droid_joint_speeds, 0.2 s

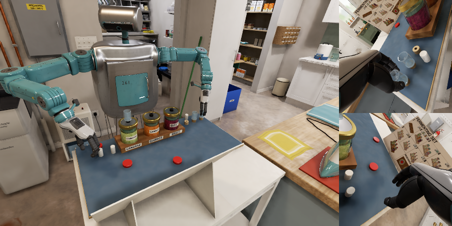R joints 78 71 -75 104 85 -53 -2, 501 -320 1024, 0 0 -100, 83 56 0, 46, tips 16 16 125, 21 77 126, 4 78 125. L joints 112 93 -126 125 79 -38 0, 382 346 966, 0 -1 -100, -83 56 0, 28, tips 15 -26 124, 21 -69 125, 4 -69 125. Torso joints 354. Base. Camera 1086 -331 1480, -74 46 -49, 51 86 4

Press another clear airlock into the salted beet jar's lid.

[0.00, 0.00, 0.00, 0.00, 0.00, 0.00, 0.00, 0.52, 0.000, 0.000, 0.000, 0.000, 0.000, 0.000, 0.000, 0.000, 0.000, 0.01, 0.01, 0.03, 0.01, 0.02, -0.04, -0.01, 0.88, 0.001, -0.035, -0.010, 0.001, 0.030, -0.006, 0.000, 0.018, -0.003, 0.000, 0.000, 0.000, 0.00]
